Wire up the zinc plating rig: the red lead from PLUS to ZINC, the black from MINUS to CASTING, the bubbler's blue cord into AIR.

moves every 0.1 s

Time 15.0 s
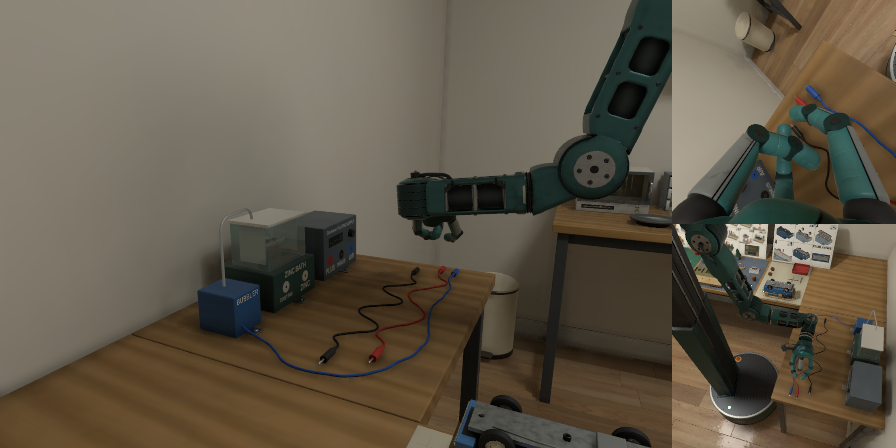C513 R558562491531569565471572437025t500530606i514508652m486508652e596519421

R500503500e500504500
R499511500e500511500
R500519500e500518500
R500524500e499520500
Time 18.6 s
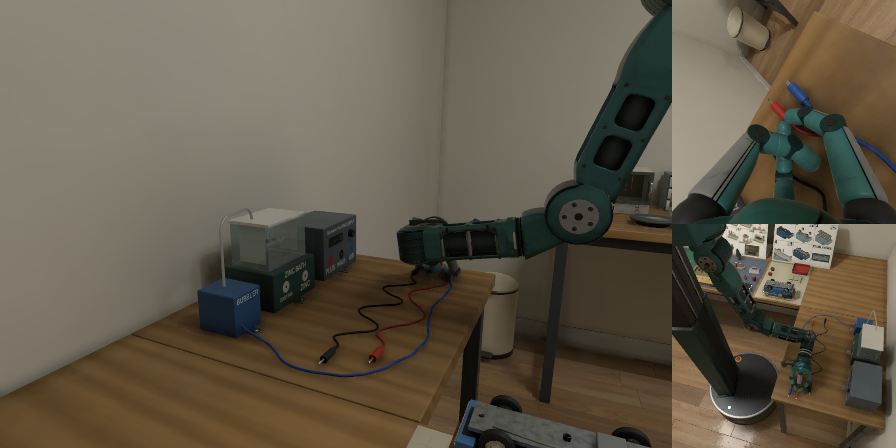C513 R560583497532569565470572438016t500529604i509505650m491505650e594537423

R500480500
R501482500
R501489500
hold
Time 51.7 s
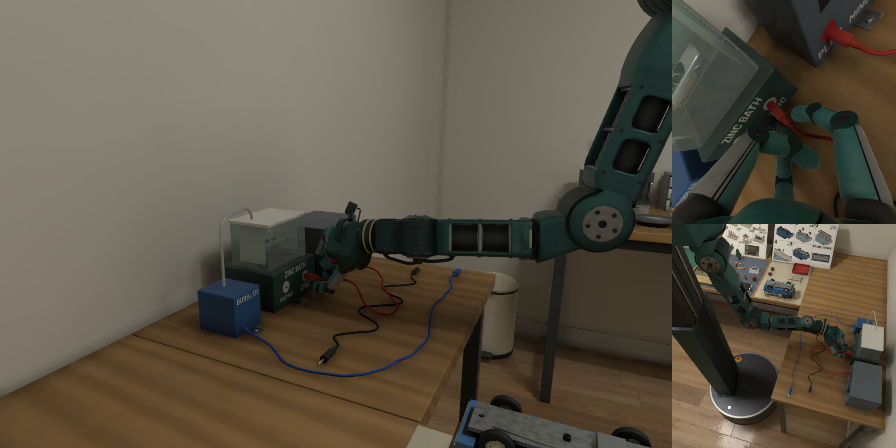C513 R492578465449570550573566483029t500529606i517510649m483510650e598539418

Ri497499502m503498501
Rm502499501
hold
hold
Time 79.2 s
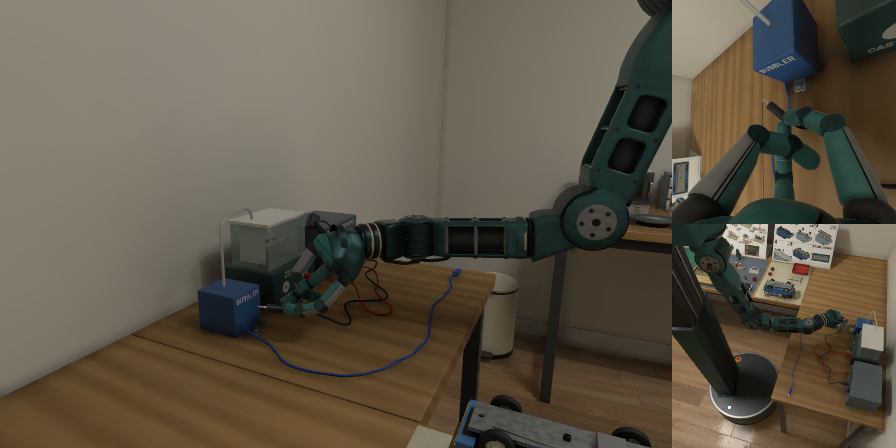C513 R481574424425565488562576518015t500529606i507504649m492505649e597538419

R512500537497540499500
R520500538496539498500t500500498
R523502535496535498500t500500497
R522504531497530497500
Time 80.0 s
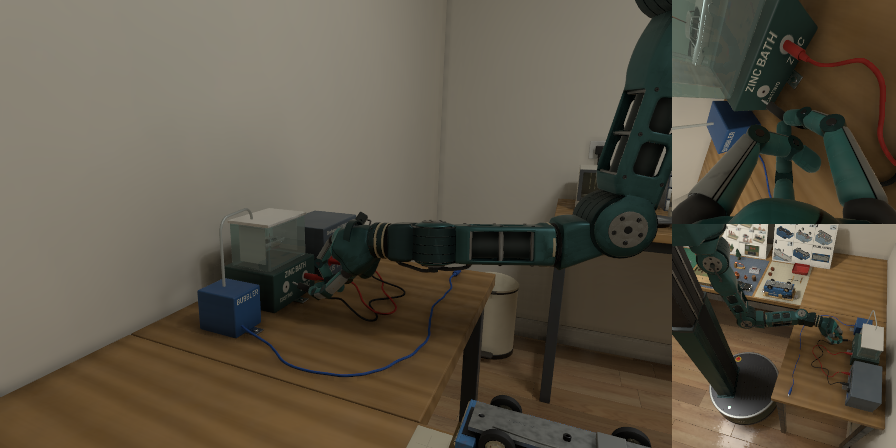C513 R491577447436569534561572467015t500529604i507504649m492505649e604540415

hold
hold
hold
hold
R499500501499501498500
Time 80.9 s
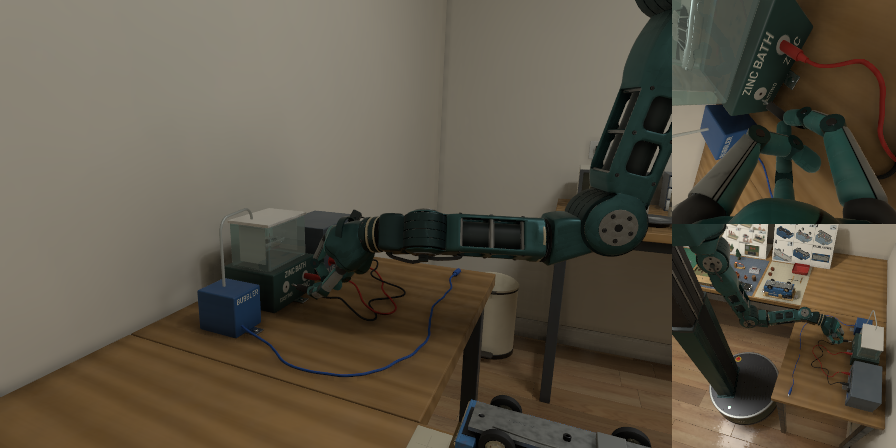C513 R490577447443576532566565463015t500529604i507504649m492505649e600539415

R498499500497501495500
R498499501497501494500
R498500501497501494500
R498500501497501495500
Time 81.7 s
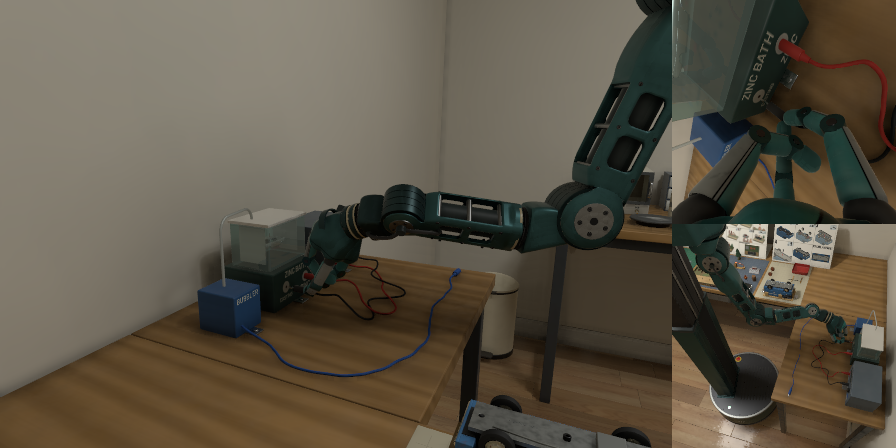C513 R488577448456586527574551457015t500529604i507504649m492505649e592537416

R492500504
R492500504
R493499504
R494499503
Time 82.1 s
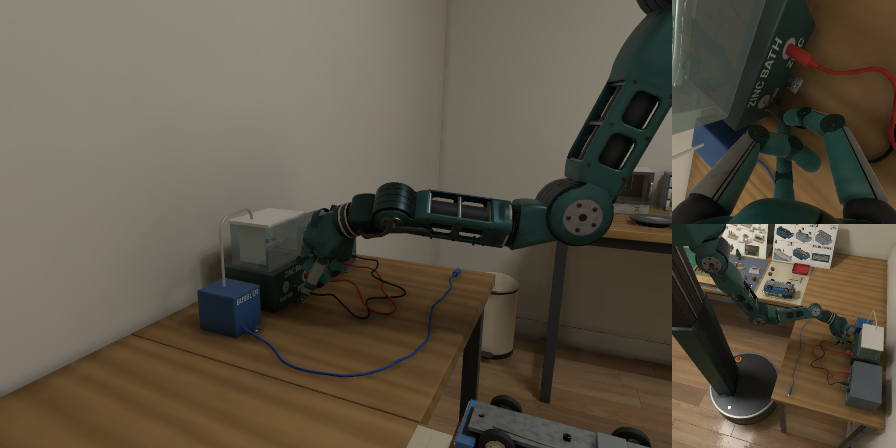C513 R485577449457586527574551456015t500529604i508504649m492505649e588536417

hold
hold
hold
Ri507504499m492504499
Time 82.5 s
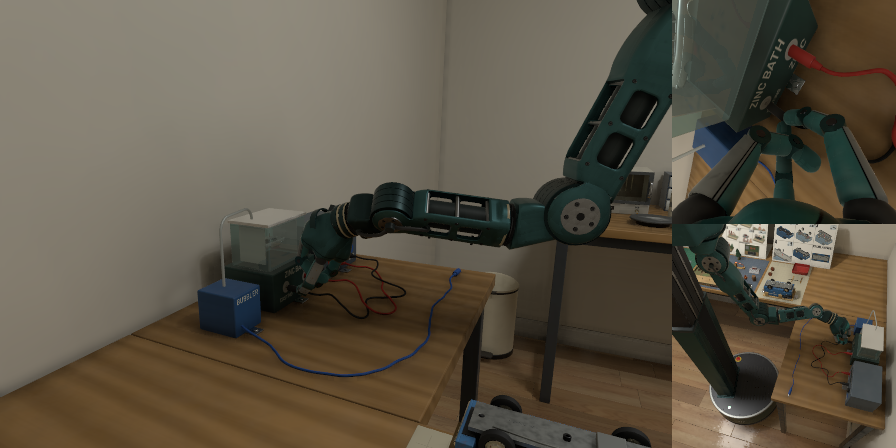C513 R485577449457586526575550456015t500529604i508504649m492505649e588536417

hold
Ri508504499
R500500500t500500501i506503502m495503502
Ri501501503m500500503
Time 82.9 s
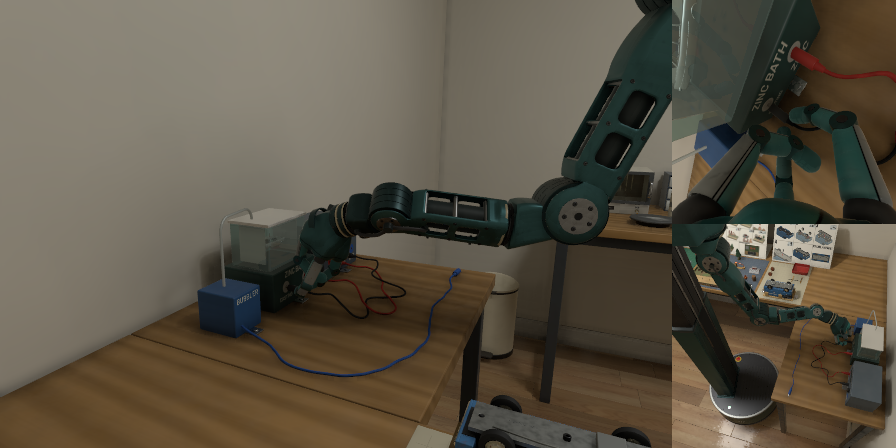C513 R484577450457586527574551456026t500529604i515509648m484509648e588535417

Rt500500502i498499503m503499503
Ri498499502m503498502
Rt500500502i499499502m502499502
hold
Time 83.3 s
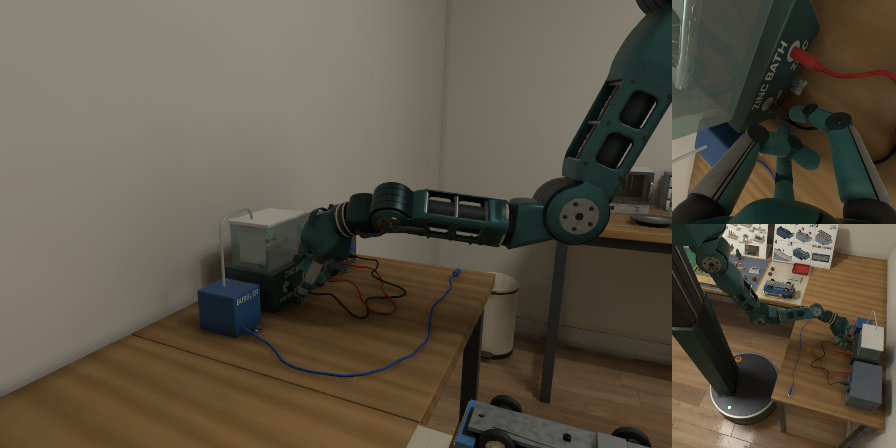C513 R484577450457586527574551457025t500529606i514508652m486508652e588536417

hold
hold
R501500500501500502500
R501501500502499504500
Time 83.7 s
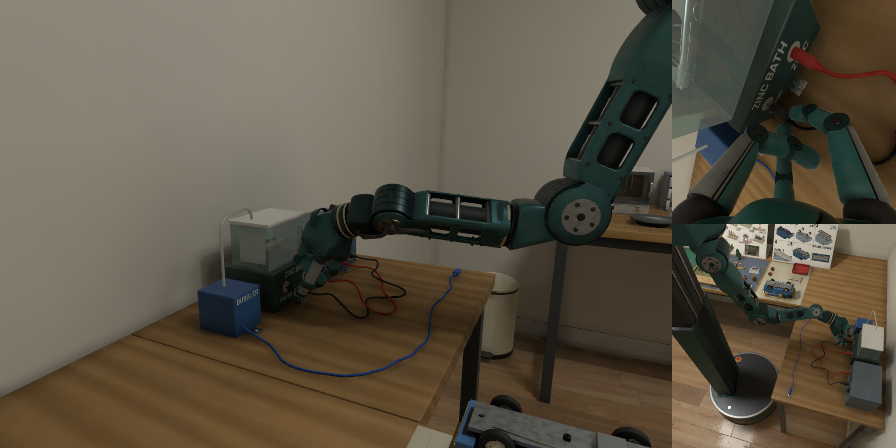C513 R484577450455585527573553457024t500529607i514508653m486508653e588536417

R501501500502499504500
R501500500502499504500
R501500500502499504500
R501501500502499504500
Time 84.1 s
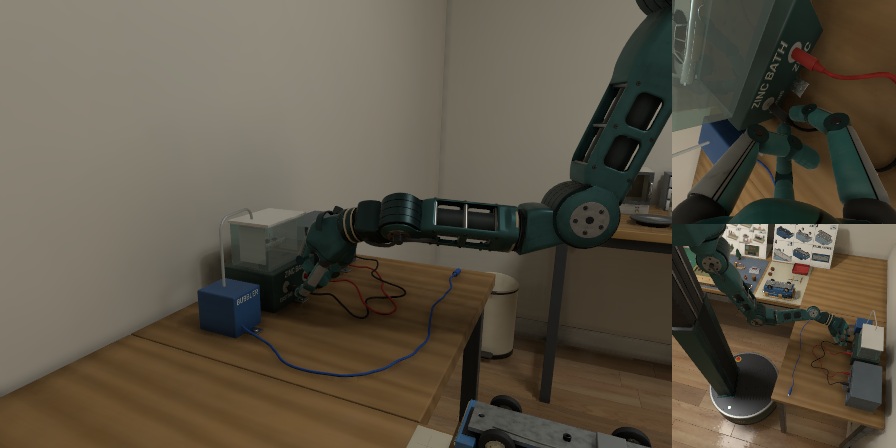C513 R485577450449581529571558460024t500529607i514508653m486508653e591537417

R501501500502499504500
R501501500502499504500
R501501500502499505500
R501501499502499505500
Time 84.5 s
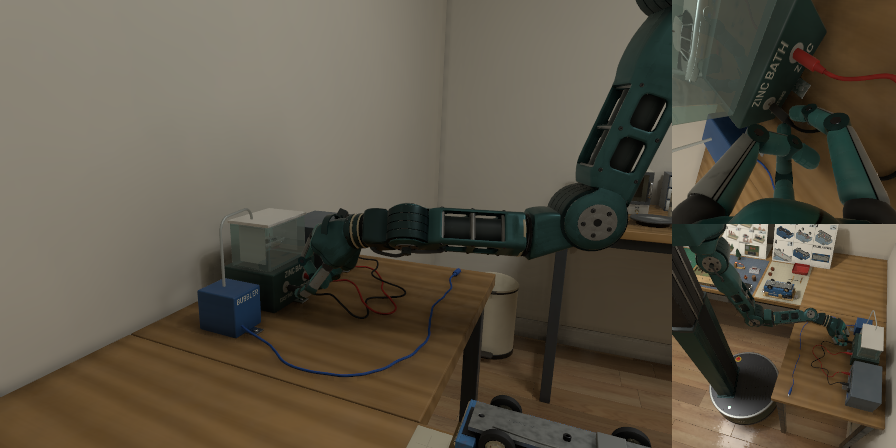C513 R485577450444577531567564463024t500529607i514508653m486508653e594538416

R501501500502499504500
R501501500502499504500
R501501500502499504500
R501501499502499503500
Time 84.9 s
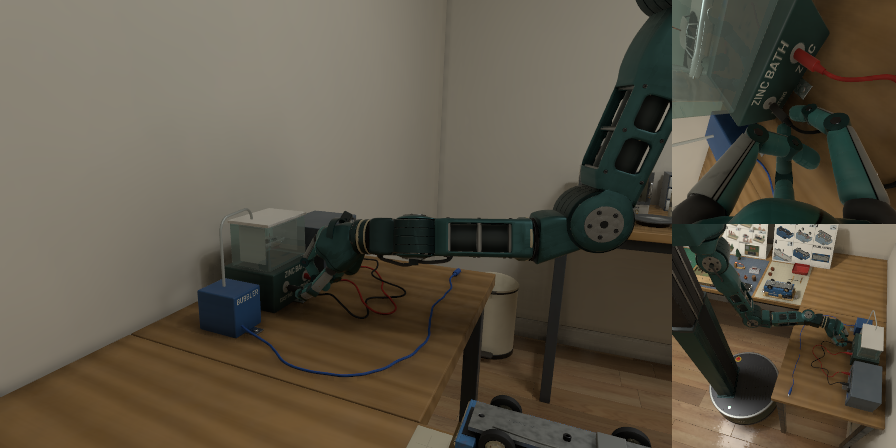C513 R485577450439572532564569466024t500529607i514508653m486508653e596538416

R501500500501499502500
R500500500
hold
hold
Ri491495499m508495499
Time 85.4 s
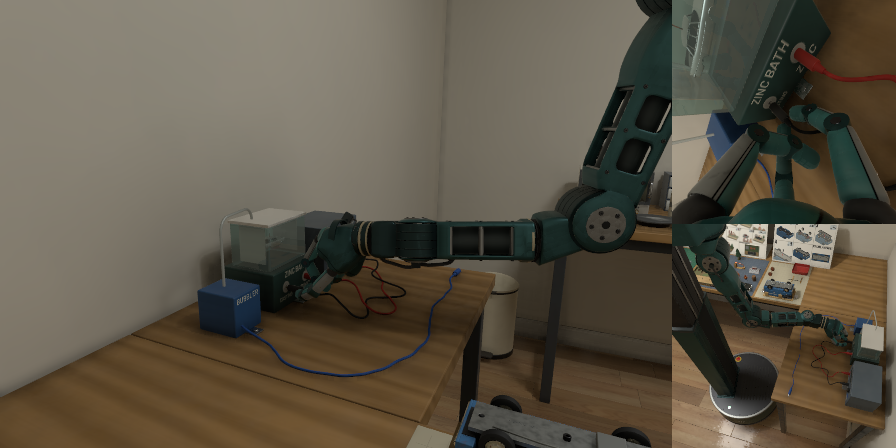C513 R485578450438571532563570467024t500529607i514508653m486508653e597538416

Ri484491491m516491491
Ri484491491m516491491
Ri484491490m516491490
Ri485491490m515491490
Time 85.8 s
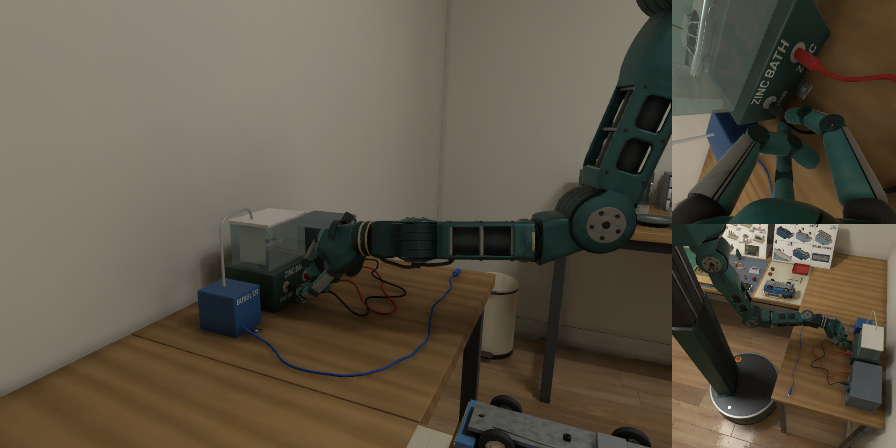C513 R485578450438571532563570467017t500529607i509505651m491505652e597538416

Rt500500499
hold
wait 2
R496500502
R492500504
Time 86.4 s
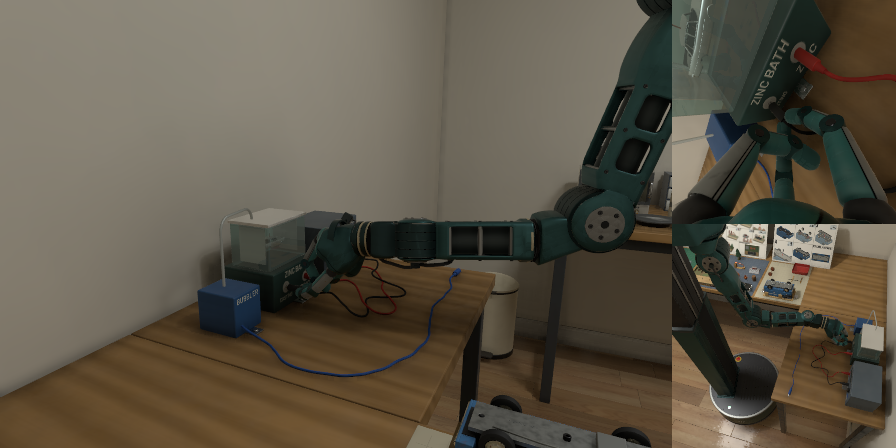C513 R485578450438572532563570467017t500529606i509505651m491505651e596538416

R489498506
R487497507
R488498506
hold
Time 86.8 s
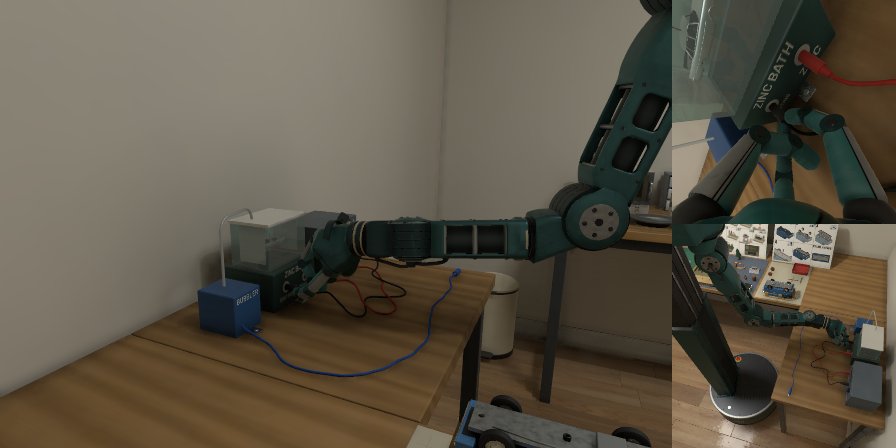C513 R483578450438572532564569467017t500529606i509505650m490506651e594538417

Rt500500499
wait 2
R494498503t500500501
R497498502
R500499500
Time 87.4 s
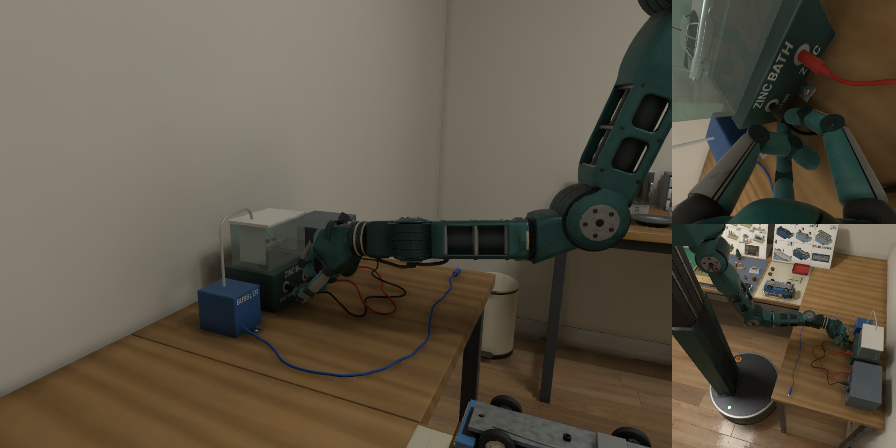C513 R484578450438572532564570467017t500529606i509505650m490506651e595538417

R503499499
R503500499
hold
hold
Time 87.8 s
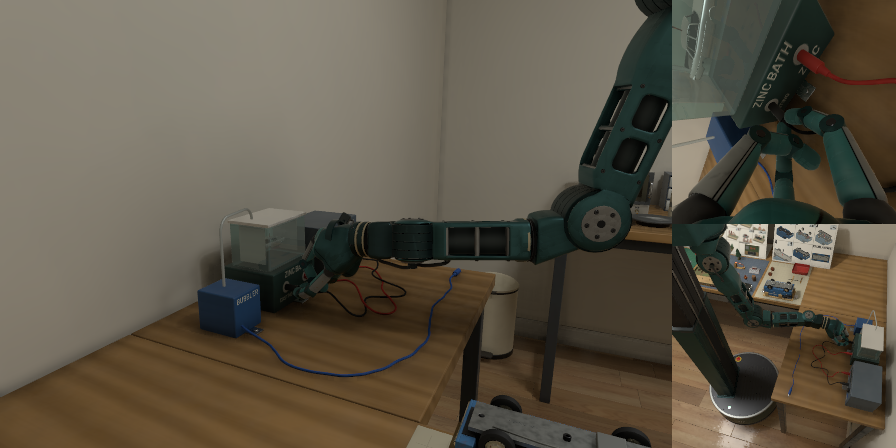C513 R484578450438571532563570467017t500529606i509505651m491505651e596538416

Rt500500498i502501498m498501498
Rt500500499i507504499m493504499
Ri508504499m492504499
Rt500500501i508505499m492505500
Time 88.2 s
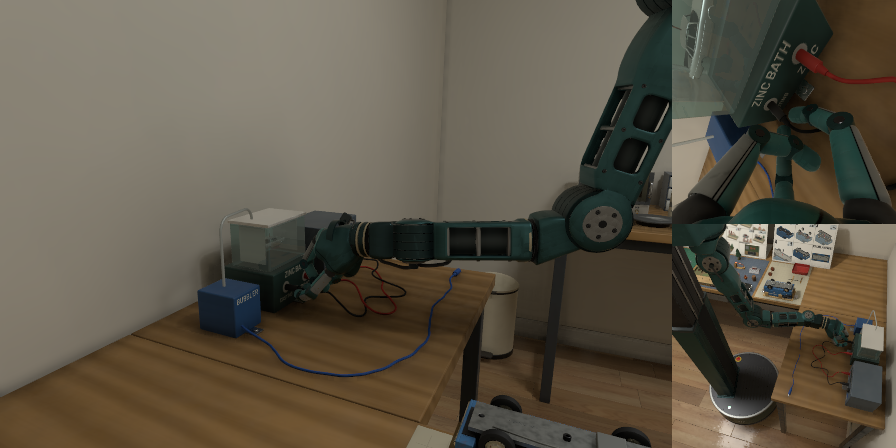C513 R484578450438571532563570467026t500529605i515508649m484509650e596538416

Rt500500502i503502502m498501502
Ri499499503m502499502
Ri496498502m504498502
Ri497498501
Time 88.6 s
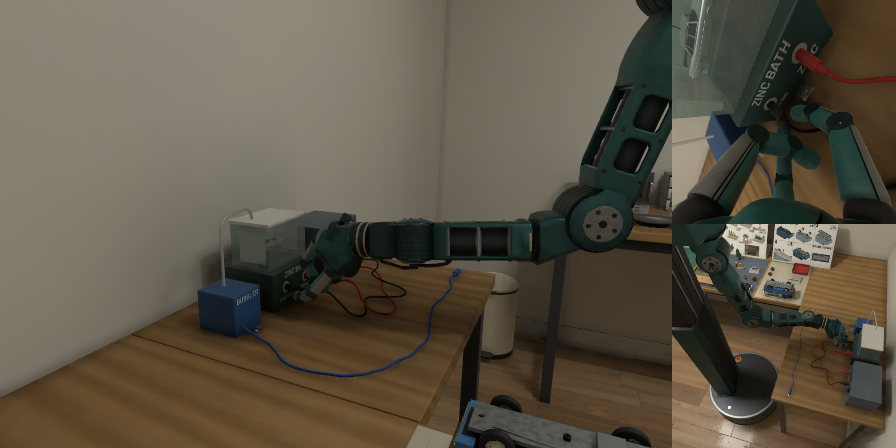C513 R484578450438571532563570467026t500530607i515509652m485509652e596538416

hold
hold
R505485500507498502500
R510471500516494503500
R515466501528490500500
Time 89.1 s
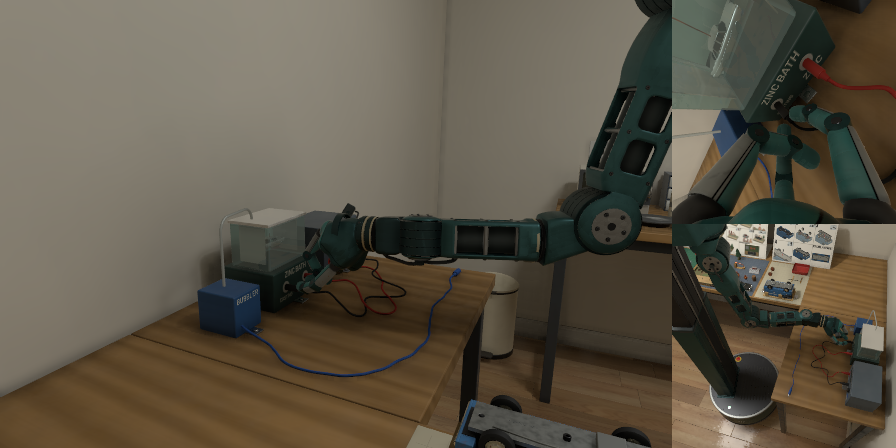C513 R486572450435566537563575478025t500529607i514508652m486508652e600539416

R518466503539488496500
R519471505544488492500
R518477506545489489500
R517482507545490488500
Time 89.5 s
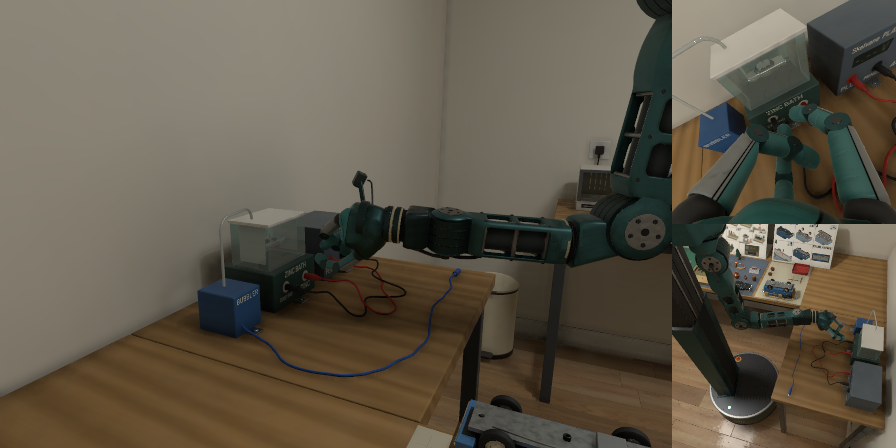C513 R494559453432542560570562535025t500530607i514508652m486508652e611541414

R518485508545491488500
R519488508545492487500
R520491509545492487500
R520493510545493486500
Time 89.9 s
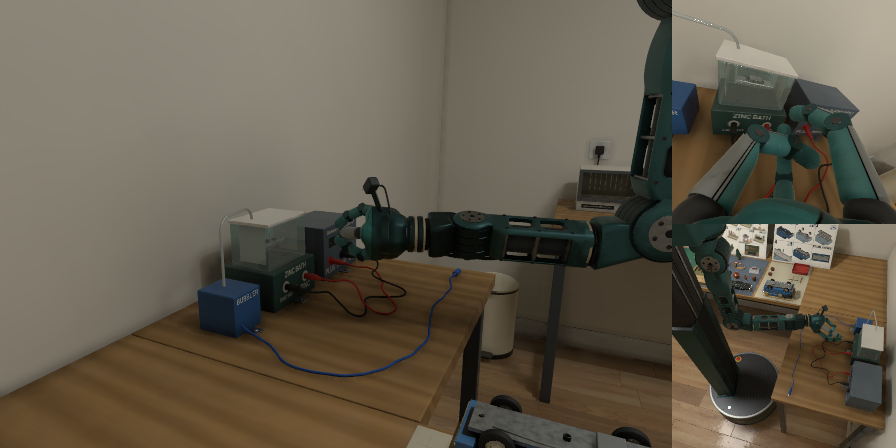C513 R503553457429511570571509570025t500530607i514508652m486508652e620541413

R520495512546494484500
R521496513547494481500
R523498514546495478500
R524499515545495476500
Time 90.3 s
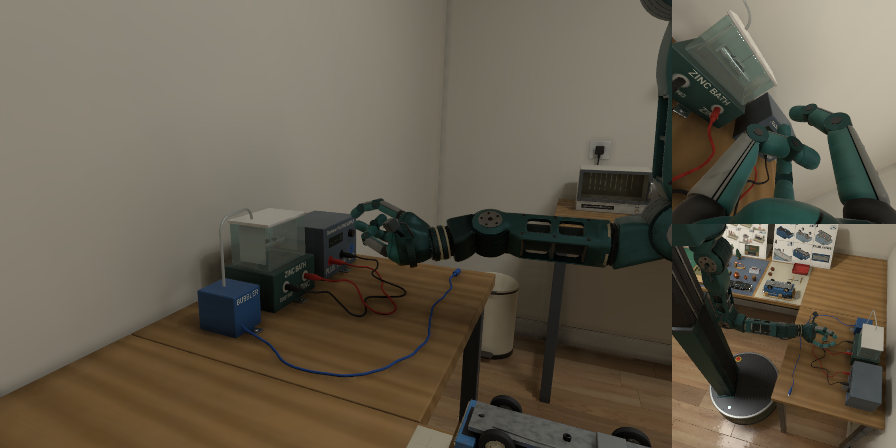C513 R512550462422485561557442559025t500530607i514508652m486508652e626540409

R525500515545495474500
R526501515544496471500
R526501515542496469500
R525501515539496468500
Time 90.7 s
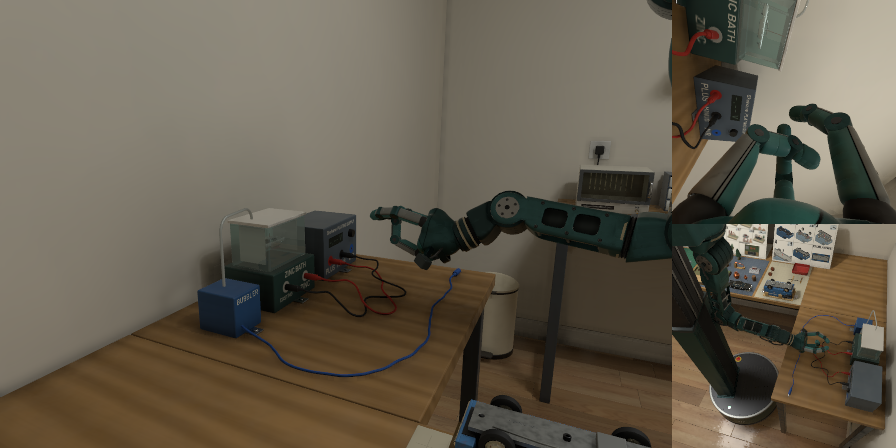C513 R522550467412485545524404514025t500530607i514508652m486508652e630540404

R525502515537496467500
R524502514534496466500
R523503513531497465500
R523504512529497464500
